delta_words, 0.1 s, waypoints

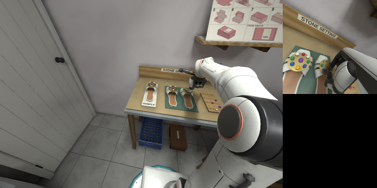R 384 462 592, -1 100 0, 54 0 84, 0, tips 24 51 155, 26 77 157, 9 63 91, -14 60 82, -31 58 74. Base. Camera 1364, 0 64 77, 100 0 0

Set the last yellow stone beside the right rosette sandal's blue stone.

R left 2 down 4 away 1 tipaway 0t500504498i501497498m500500500r500500500l500500500 B500500500
